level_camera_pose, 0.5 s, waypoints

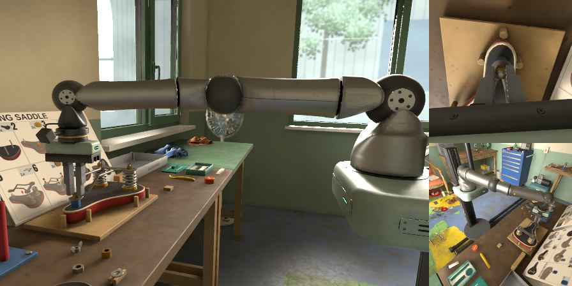R -332 222 647, 0 100 0, -100 0 5, 14. Base. Camera 313, 0 15 99, 100 -3 0
R417556412500600500400500505014 B500500500

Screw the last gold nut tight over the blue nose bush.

R419547412500600500400500504061
